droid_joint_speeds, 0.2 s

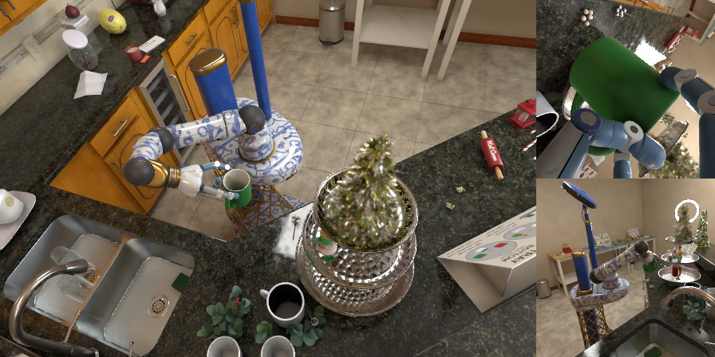R joints 111 81 122 87 -27 101 -59, 316 -264 304, 39 71 -59, 29 51 81, 63, tips 0 22 101, 43 20 151, -45 20 151. Torso joints 567. Base. Camera 881 -458 1110, -51 30 -81, 63 76 -12

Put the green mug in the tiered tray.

[-0.07, 0.01, -0.06, 0.00, -0.05, -0.07, -0.02, 0.66, 0.000, 0.000, 0.000, 0.000, 0.000, 0.000, 0.000, 0.000, 0.000, 0.000, 0.000, 0.000, 0.00]
